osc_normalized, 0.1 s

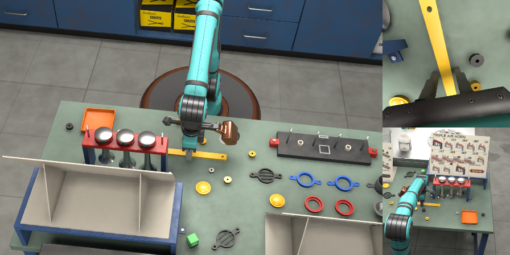R 587 -77 14, 0 0 -100, -100 9 0, 37. Camera 1609 -147 1374, -64 4 -77, 0 100 5

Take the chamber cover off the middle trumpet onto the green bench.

[0.003, -0.001, 0.034, 0.000, 0.000, 0.000, 0.32]
